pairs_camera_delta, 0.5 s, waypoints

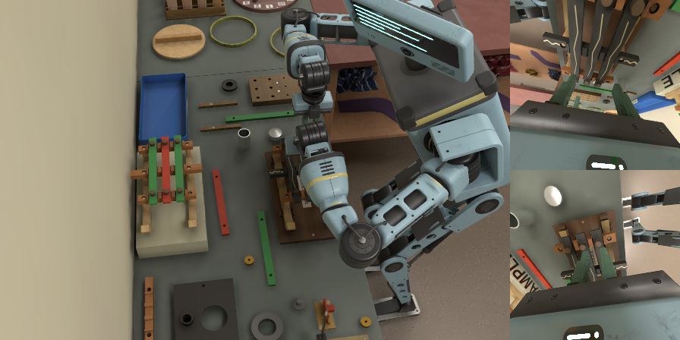R 167 -133 1791, 0 63 78, 99 -9 7, 20. L 135 -54 1721, -5 16 99, -99 10 -7, 66. Base. Camera 1459, -2 -64 -77

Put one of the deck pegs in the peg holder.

R: position x=+3 y=+12 z=+16 rotation rx=-0.1 ry=+0.0 rz=-0.1 | L: position x=+4 y=-9 z=+13 rotation rx=-0.1 ry=+0.0 rz=+0.0 | base forward=+0 left=+0 turn_left=+0.0
